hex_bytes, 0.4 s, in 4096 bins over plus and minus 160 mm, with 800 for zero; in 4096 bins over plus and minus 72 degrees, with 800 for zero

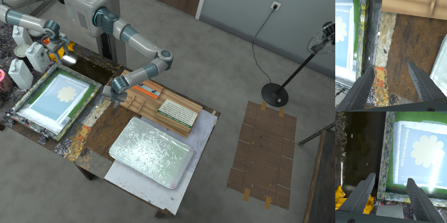R -542 1356 1060, 0 100 1, -46 1 -89, 65. L -213 1339 727, -33 94 7, 93 33 -14, 70. Base. Camera 1579, 9 88 46, 99 -11 0

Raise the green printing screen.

78773BBFB7F78017F97D6861611B1CA527EC6FF736800800800
